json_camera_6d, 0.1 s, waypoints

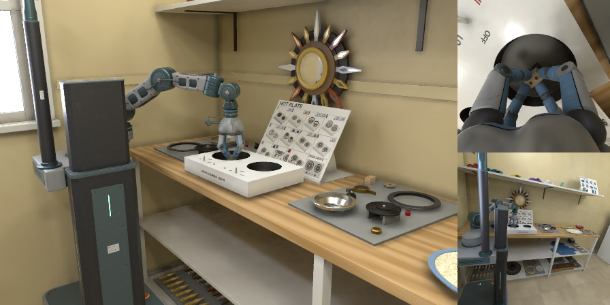R 11 8 1711, 2 97 24, 80 -16 58, 17, tips 0 -18 155, 24 0 156, 0 18 155, -23 0 156. Base. Camera 505, -2 -97 -25
{"arm": {"position": [0.011, 0.008, 1.711], "rotation": [-0.601, -0.184, 0.778, 0.799, -0.160, 0.580], "gripper": 0.017, "thumb": [0.000, -0.018, 0.155], "index": [0.024, 0.000, 0.156], "middle": [0.000, 0.018, 0.155], "ring": [-0.023, 0.000, 0.156]}, "base": [0.000, 0.000, 0.000]}

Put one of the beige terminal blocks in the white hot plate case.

{"arm": {"position": [0.009, 0.009, 1.709], "rotation": [-0.602, -0.193, 0.775, 0.799, -0.168, 0.578], "gripper": 0.002, "thumb": [0.000, -0.012, 0.152], "index": [0.000, -0.003, 0.143], "middle": [0.002, 0.011, 0.151], "ring": [0.000, -0.003, 0.143]}, "base": [0.000, 0.000, 0.000]}
